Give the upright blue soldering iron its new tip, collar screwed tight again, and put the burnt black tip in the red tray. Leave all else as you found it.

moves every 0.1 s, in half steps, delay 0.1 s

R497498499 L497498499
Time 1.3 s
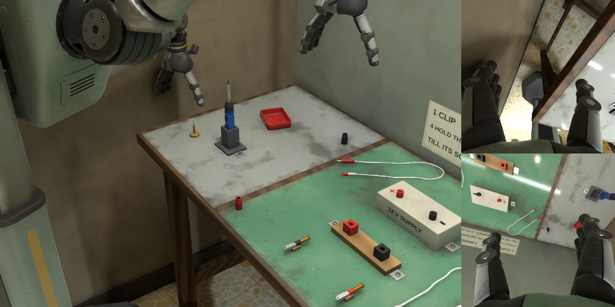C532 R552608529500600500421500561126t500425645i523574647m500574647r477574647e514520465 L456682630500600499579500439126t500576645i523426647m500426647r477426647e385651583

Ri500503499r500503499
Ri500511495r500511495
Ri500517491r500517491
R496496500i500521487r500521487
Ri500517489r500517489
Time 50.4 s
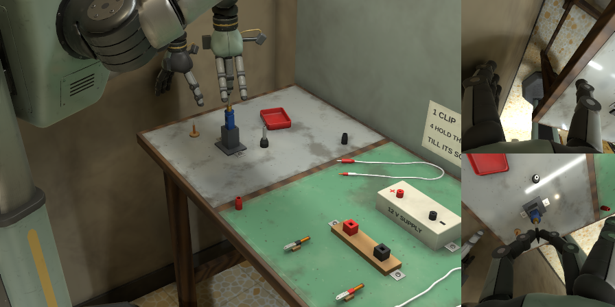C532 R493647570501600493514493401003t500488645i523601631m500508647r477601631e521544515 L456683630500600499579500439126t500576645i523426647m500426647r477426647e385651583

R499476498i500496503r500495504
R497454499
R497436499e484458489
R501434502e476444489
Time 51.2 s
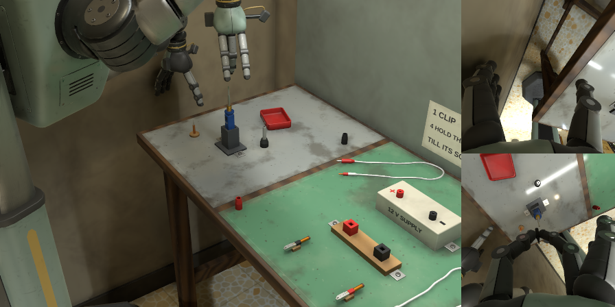C532 R497635575501600493514493401003t500488645i523594636m500508647r477594636e517536515 L455682630500600499579500439126t500576645i523426647m500426647r477426647e385651583

R552562549503500488500i500499501r500499501e495546550
R549562548504500483500
R549562548504498479500
R552564549505498476500
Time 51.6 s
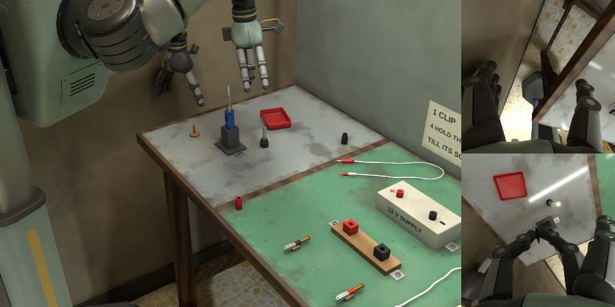C532 R508647584509599493514492401003t500488645i523594636m500508647r477594637e516543524 L456683630500600499579500439126t500576645i523426647m500426647r477426647e385651583

R552564549506498473500r500501499
R552566549506498473500
R550566550505498476500e478574551
R546566546504498479500i500501499r500499500e483580540
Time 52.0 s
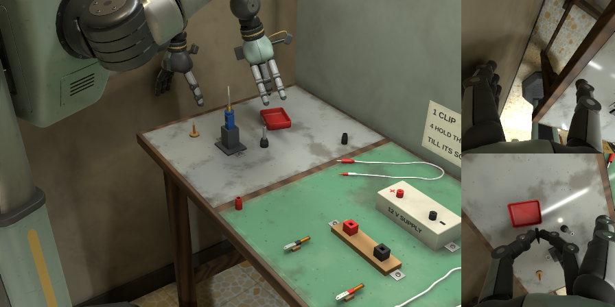C532 R521662596527596497515492401003t500488645i523593637m500508647r477593637e511553536 L455683630500600499579500439126t500576645i523426647m500426647r477426647e385651583

R532562528504500485500e484570533
R514548513504500489500e489552520
R503526503i500499500e497534508
Re499514503
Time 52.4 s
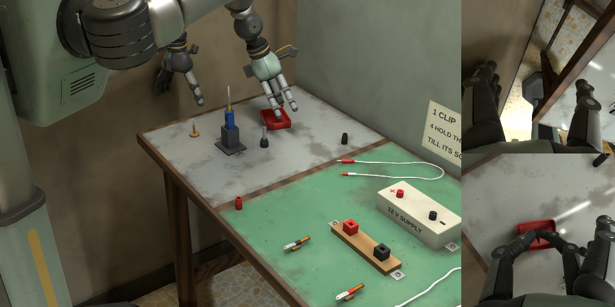C532 R528676603538593499515492401003t500488645i523594636m500508647r477592637e508568543 L456683630500600499579500439126t500576645i523426647m500426647r477426647e385651583

R499498498
hold
R499500498
R497508499
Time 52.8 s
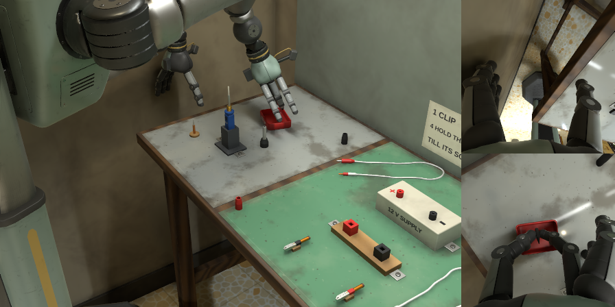C532 R528676603538592499515493401003t500488645i523593636m500508647r477592637e508568543 L455683630500600499579500439126t500576645i523426647m500426647r477426647e385651583

R497518499e499524503
R497524497e501532502
R498524494e499532503
R498522496e499526503
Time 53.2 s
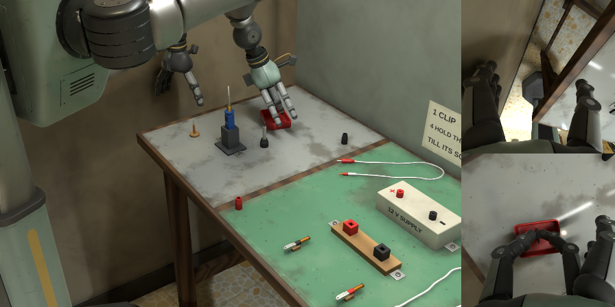C532 R528680603538592499515493401003t500488645i523593636m500508647r477592637e508572543 L455682630500600499579500439126t500576645i523426647m500426647r477426647e385651583

R498522496
R499512498
R497502499
hold
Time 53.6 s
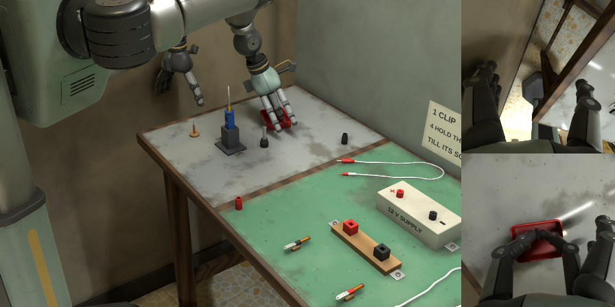C532 R528684603538592499515493401003t500488645i523593636m500508647r477592637e508576543 L456682630500600499579500439126t500576645i523426647m500426647r477426647e385651583

hold
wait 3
R501498497
hold
hold
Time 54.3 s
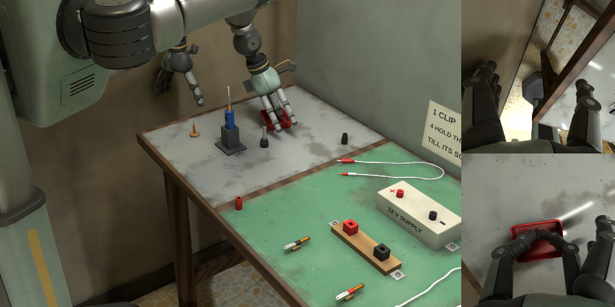C532 R528684602538592499515493401003t500488645i523593636m500508647r477592637e508576543 L455683630500600499579500439126t500576645i523426647m500426647r477426647e385651583

hold
R497496499t500501499m500498499
Rt500499500m500499500
R499496498m500501500
Rt500499500
Rt500499500m500501500
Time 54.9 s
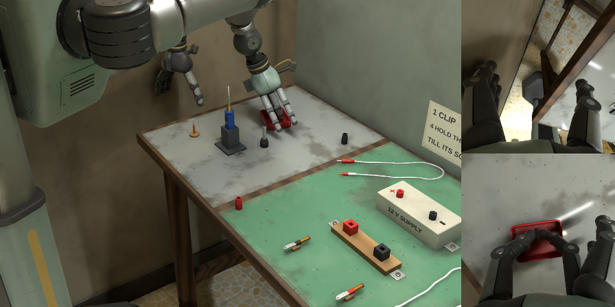C532 R528684602538592499515493401005t500487645i523593636m500510647r477592637e508576543 L455683630500600499579500439126t500576645i523426647m500426647r477426647e385651583

Rt500498500m500501500
Rt500495500i500501500m500505500r500501500
R497494499t500492500i500505497m500509499r500505496
R497472499t500490500i500507495m500512499r500507495
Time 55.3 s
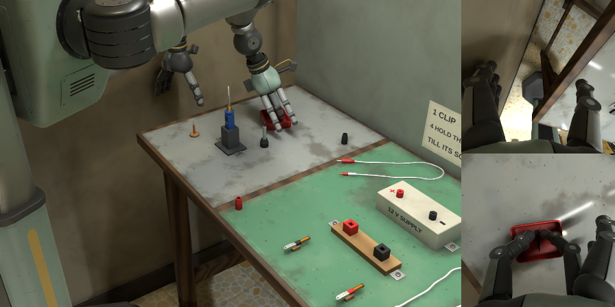C532 R528684602538592499515493401010t500484645i523594636m500512647r477593636e508576543 L455683630500600499579500439126t500576645i523426647m500426647r477426647e385651583

R497446499t500491500i500507495m500510500r500507494
R497422497t500495500i500505496m500507500r500506496
R497402497i500503497
R497396497i500502498r500502498
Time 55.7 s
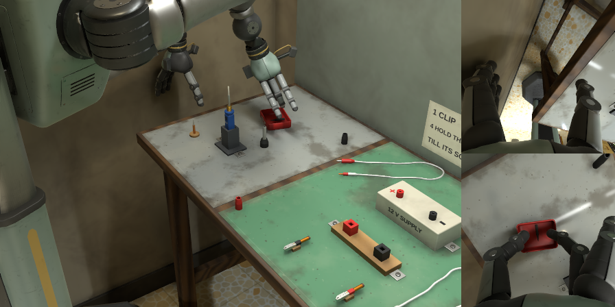C532 R528671603538592500515493401030t500476645i523601630m500523647r477601630e510569541 L456683630500600499579500439126t500576645i523426647m500426647r477426647e385651583

R495398498
R487412495497500503500e487436495
R473424494499500507500e482432495
R458438490499500507500e481440495
